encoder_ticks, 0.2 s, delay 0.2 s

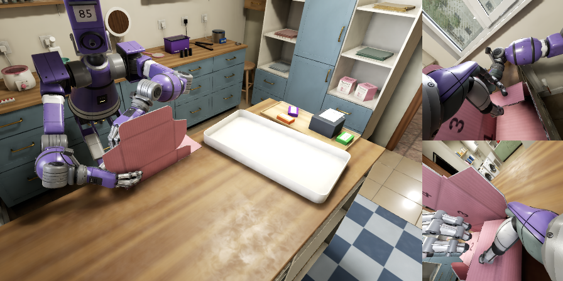R joints 81 19 -4 64 86 -85 28, 635 -110 73, -33 92 -20, 93 28 -24, 96, tips 15 -8 123, 21 105 124, 4 106 125, -12 106 122. L joints 117 23 -69 88 86 -52 -8, 585 -96 131, 16 -27 -95, -32 89 -31, 67, tips 15 -6 125, 21 -88 125, 4 -88 126, -12 -89 122. Torso joints 304. Base. Camera 1333 -301 685, -62 51 -60, 62 78 3
2972,2263,1997,2771,3025,1086,2366,96,15,-8,123,21,105,124,4,106,125,-12,106,122,3379,2307,1258,3052,3031,1452,1953,67,15,-6,125,21,-88,125,4,-88,126,-12,-89,122,304,0,0,2048

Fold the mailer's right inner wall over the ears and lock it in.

2984,2270,2002,2750,3030,1078,2352,96,11,-7,123,21,106,124,4,106,125,-12,107,122,3302,2236,1298,2957,3077,1550,1755,68,15,-5,125,21,-89,125,4,-89,126,-12,-89,122,304,0,0,2048
